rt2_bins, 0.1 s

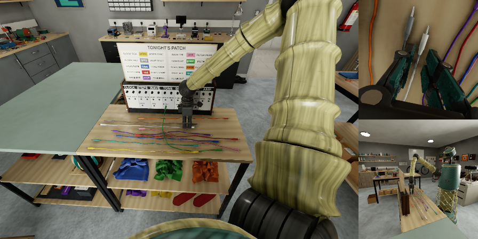R 613 -482 32, -1 -3 -100, -78 63 -1, 22. Base. Head -37 40. Camera 118 -52 622, 61 -46 -65, -60 -80 0

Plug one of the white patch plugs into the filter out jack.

0 128 128 125 128 128 128 205 128 128 128 128 128
